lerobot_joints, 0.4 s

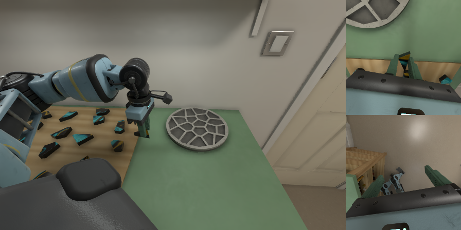R joints 72 115 -31 129 -68 87 -126, 306 -459 142, 0 0 -100, -50 -87 0, 110. L joints 120 76 -79 125 -84 98 -13, 406 356 82, -1 0 -100, -89 -46 1, 26. Torso joints 330. Base. Head 40 38. Camera 205 56 423, 60 51 -61, 64 -77 0
{"right_j1.pos": 72.0, "right_j2.pos": 115.0, "right_j3.pos": -30.7, "right_j4.pos": 129.4, "right_j5.pos": -67.7, "right_j6.pos": 86.9, "right_j7.pos": -126.1, "right_grip.pos": 100, "left_j1.pos": 120.5, "left_j2.pos": 75.8, "left_j3.pos": -78.6, "left_j4.pos": 124.9, "left_j5.pos": -84.5, "left_j6.pos": 98.4, "left_j7.pos": -13.4, "left_grip.pos": 24, "t1.pos": 329.6, "forward.pos": 0.0, "left.pos": 0.0, "turn_left.pos": 0.0, "pan.pos": 40.1, "tilt.pos": 37.9}

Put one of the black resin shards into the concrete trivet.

{"right_j1.pos": 72.0, "right_j2.pos": 115.1, "right_j3.pos": -30.8, "right_j4.pos": 129.4, "right_j5.pos": -67.6, "right_j6.pos": 86.8, "right_j7.pos": -126.2, "right_grip.pos": 100, "left_j1.pos": 120.8, "left_j2.pos": 54.4, "left_j3.pos": -79.6, "left_j4.pos": 109.1, "left_j5.pos": -87.7, "left_j6.pos": 98.9, "left_j7.pos": 14.5, "left_grip.pos": 15, "t1.pos": 329.9, "forward.pos": 0.0, "left.pos": 0.0, "turn_left.pos": 0.0, "pan.pos": 40.1, "tilt.pos": 37.9}
